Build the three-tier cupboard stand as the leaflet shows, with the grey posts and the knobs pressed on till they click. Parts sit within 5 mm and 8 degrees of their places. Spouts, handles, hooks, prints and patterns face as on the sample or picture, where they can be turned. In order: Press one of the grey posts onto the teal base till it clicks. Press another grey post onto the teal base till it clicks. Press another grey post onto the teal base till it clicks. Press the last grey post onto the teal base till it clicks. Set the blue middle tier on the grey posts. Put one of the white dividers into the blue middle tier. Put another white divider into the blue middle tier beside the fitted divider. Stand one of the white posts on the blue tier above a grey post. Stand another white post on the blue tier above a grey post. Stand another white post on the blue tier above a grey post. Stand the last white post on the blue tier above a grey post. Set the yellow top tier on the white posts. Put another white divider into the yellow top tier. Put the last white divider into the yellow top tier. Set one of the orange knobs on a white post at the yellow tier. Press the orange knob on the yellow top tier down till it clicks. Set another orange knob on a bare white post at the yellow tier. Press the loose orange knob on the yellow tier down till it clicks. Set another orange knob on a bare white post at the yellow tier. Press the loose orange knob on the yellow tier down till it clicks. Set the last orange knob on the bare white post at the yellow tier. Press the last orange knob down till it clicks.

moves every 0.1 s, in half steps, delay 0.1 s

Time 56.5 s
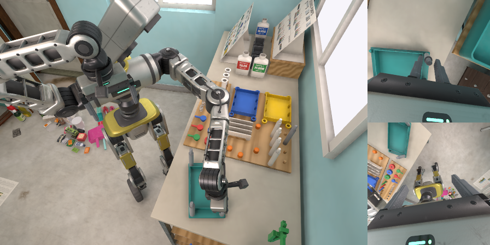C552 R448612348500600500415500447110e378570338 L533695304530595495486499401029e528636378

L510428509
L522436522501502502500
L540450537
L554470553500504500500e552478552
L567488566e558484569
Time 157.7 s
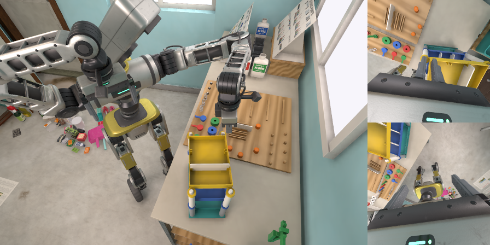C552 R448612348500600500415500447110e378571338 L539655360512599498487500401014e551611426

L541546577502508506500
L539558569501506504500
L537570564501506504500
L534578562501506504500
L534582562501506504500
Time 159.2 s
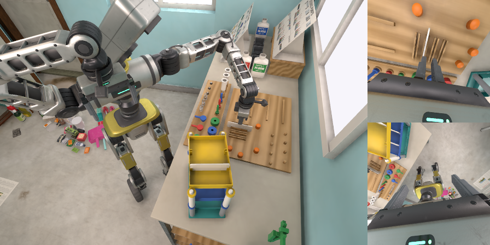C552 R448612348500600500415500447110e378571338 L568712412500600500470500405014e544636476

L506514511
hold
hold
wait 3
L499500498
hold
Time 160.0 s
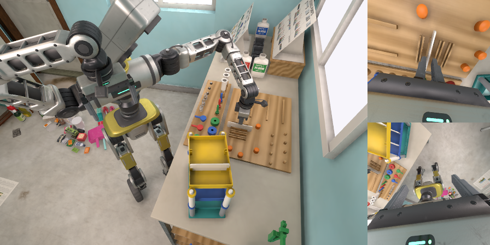C552 R448612348500600500415500447110e378571338 L569715414500600500470500405014e543636477

L499500498
hold
hold
L503522501
L504542501
L503548501
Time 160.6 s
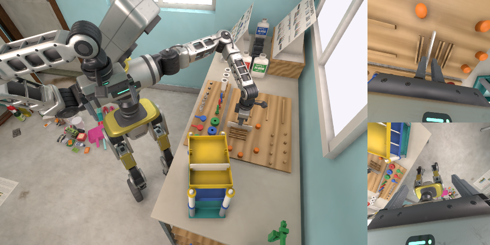C552 R448612348500600500415500447110e378571338 L569720414500600500470500405014e544636475

L500540500
L500524500499500498500
hold
hold
L500500500500500500486
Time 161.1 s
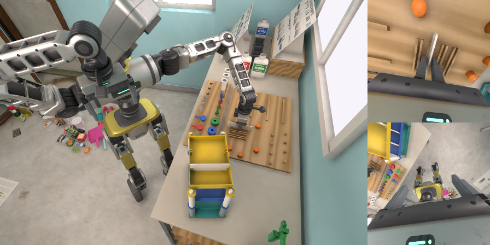C552 R448612348500600500415500447110e378571338 L569725414500600500469500405014e546636473

L500500500
hold
hold
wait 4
L501500502
hold
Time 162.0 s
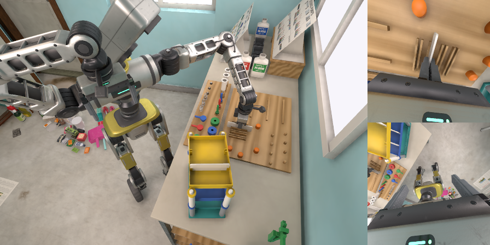C552 R448612348500600500415500448110e378571338 L569725414500600500469500405003e545636473

hold
hold
L500472500
L497442497
L488426485
L479424469500496500500
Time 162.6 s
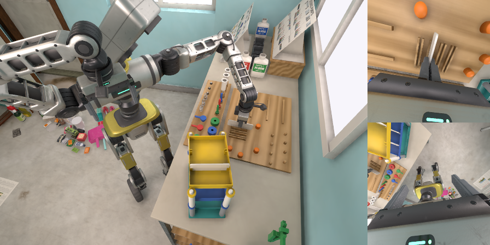C552 R448612348500600500415500448110e378571338 L569719414501600500469500405003e544636476

L469420454500494500500
L461416443501494502500
L458416440501494502500
L458416438500492500500
L458416438500492500500
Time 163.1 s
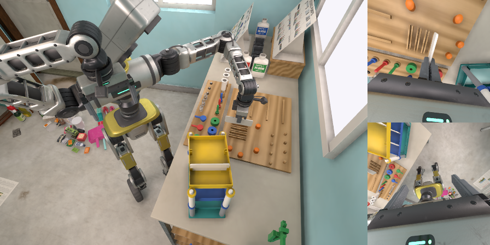C552 R448612348500600500415500448110e378571338 L561698402500600500474500403003e546635472

L458416438500494500500
L458416440500494500500
L458416440500494500500e520470436
L458416440501492502500e518462435
L458416440501492502500e513458428
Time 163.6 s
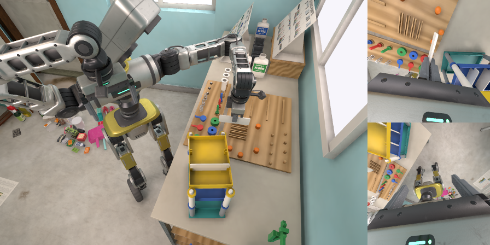C552 R448612348500600500415500447110e378571338 L548673384501600500481500402003e553627453

L458416440500494500500
L458420440498494501500
L457432437498492501500
L454446433500492500500
L449454427500492500500
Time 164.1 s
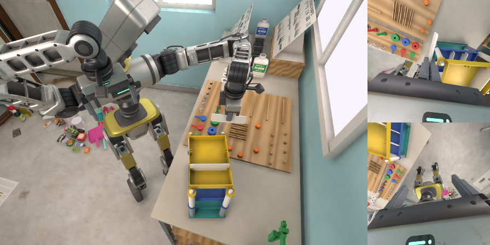C552 R448612348500600500415500448110e378571338 L538654370500600500487500401003e554619437

L445456421500490500500e476456413
L445462421498490501500
L447474425498492501500
L454502433500494500500
L461530443500494500500
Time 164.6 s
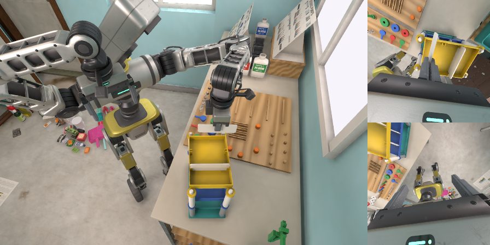C552 R448612348500600500415500447110e378571338 L524643350500600500495500400003e548609414

L474546462
L487546479498498501500
L496528493
L497510499
hold
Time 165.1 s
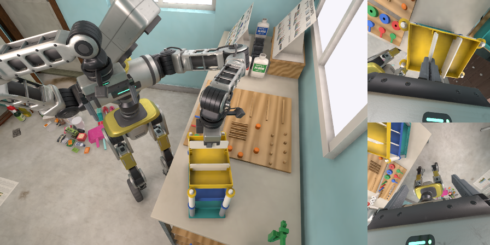C552 R448612348500600500415500447110e378571338 L518652341500600500498500400003e545611406

hold
L502510499501498497500
L504522499
L502528499
L503528501500498500500
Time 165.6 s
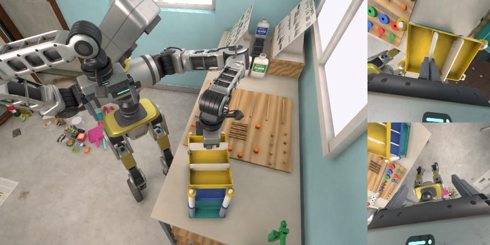C552 R448612348500600500415500447110e378571338 L518655340501600500499500400003e545612405

L500530500e503506503
L500530500
L500518500
hold
hold
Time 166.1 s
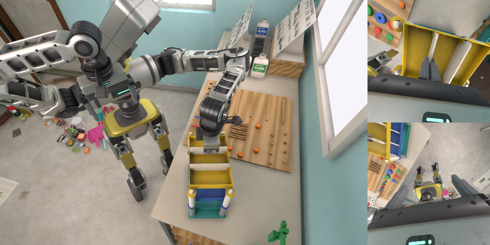C552 R448612348500600500415500448110e378571338 L518661340501600500500500400003e546615406

L500502500500500500511
hold
hold
hold
L500482500
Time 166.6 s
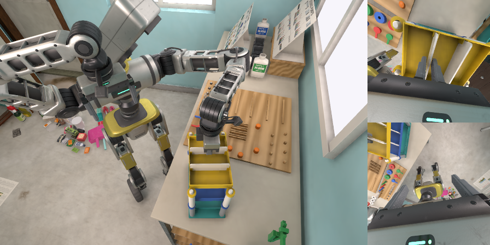C552 R448612348500600500415500447110e378571338 L518662341501600500500500400014e546615406

L500454500
L506434504500504500530
L515428512500508500500
L533438522500512500500
L550458534500520500500
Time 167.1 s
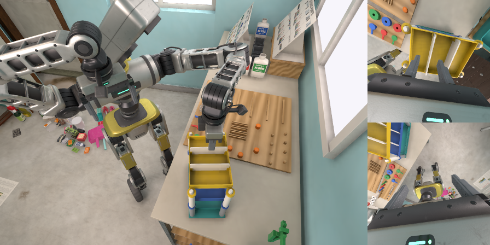C552 R448612348500600500415500448110e378571338 L520648342501600500496500400044e545610407

L561488542500526500500e521506548
L567520547500528500500e526520557
L570542550502528499500e526528563
L575554552502530499500
L575556550500530500500
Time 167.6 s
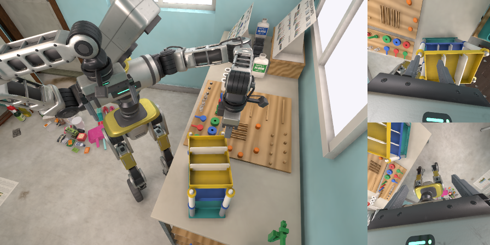C552 R448612348500600500415500448110e378571338 L537650354501600500472500404044e551613420

L570556550500528500500
L559562543500524500500
L547576532500520500500
L538590525502516499500
L533598522502514499500
